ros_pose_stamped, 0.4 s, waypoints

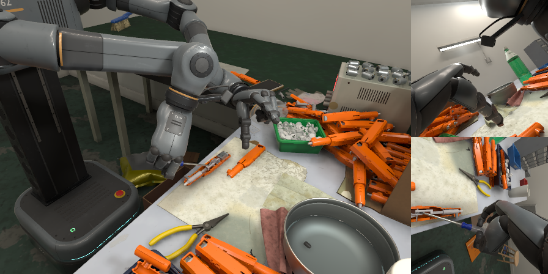R 624 -68 804, -49 -3 -87, 52 -81 -27, 0, tips 17 33 108, 25 56 109, 6 45 64, -14 43 56. L 774 102 853, 69 -49 -53, -52 18 -84, 73, tips 33 14 121, 30 -110 121, 6 -40 65, -13 -38 59. Camera 956 -388 1192, -46 67 -57, 82 58 2
right_pose: {position: {x: 0.6245, y: -0.0684, z: 0.8038}, orientation: {x: -0.919, y: -0.299, z: 0.247, w: 0.064}}
right_gripper: {position: 0.0004}
right_thumb: {thumb_x: 0.0173, thumb_y: 0.0333, thumb_z: 0.1076}
right_index: {index_x: 0.0247, index_y: 0.0558, index_z: 0.1087}
right_middle: {middle_x: 0.0056, middle_y: 0.0447, middle_z: 0.0636}
right_ring: {ring_x: -0.0136, ring_y: 0.0430, ring_z: 0.0563}
left_pose: {position: {x: 0.7742, y: 0.1025, z: 0.8525}, orientation: {x: -0.459, y: 0.745, z: -0.447, w: 0.187}}
left_gripper: {position: 0.0732}
left_thumb: {thumb_x: 0.0331, thumb_y: 0.0144, thumb_z: 0.1210}
left_index: {index_x: 0.0296, index_y: -0.1104, index_z: 0.1207}
left_middle: {middle_x: 0.0056, middle_y: -0.0402, middle_z: 0.0645}
left_ring: {ring_x: -0.0130, ring_y: -0.0376, ring_z: 0.0593}

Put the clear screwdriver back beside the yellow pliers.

right_pose: {position: {x: 0.6247, y: -0.0685, z: 0.8014}, orientation: {x: -0.917, y: -0.303, z: 0.251, w: 0.061}}
right_gripper: {position: 0.0000}
right_thumb: {thumb_x: 0.0207, thumb_y: 0.0454, thumb_z: 0.1025}
right_index: {index_x: 0.0237, index_y: 0.0409, index_z: 0.0978}
right_middle: {middle_x: 0.0056, middle_y: 0.0447, middle_z: 0.0635}
right_ring: {ring_x: -0.0134, ring_y: 0.0421, ring_z: 0.0562}
left_pose: {position: {x: 0.7742, y: 0.1028, z: 0.8528}, orientation: {x: -0.460, y: 0.745, z: -0.445, w: 0.189}}
left_gripper: {position: 0.0733}
left_thumb: {thumb_x: 0.0329, thumb_y: 0.0148, thumb_z: 0.1208}
left_index: {index_x: 0.0296, index_y: -0.1102, index_z: 0.1207}
left_middle: {middle_x: 0.0056, middle_y: -0.0402, middle_z: 0.0644}
left_ring: {ring_x: -0.0128, ring_y: -0.0367, ring_z: 0.0599}
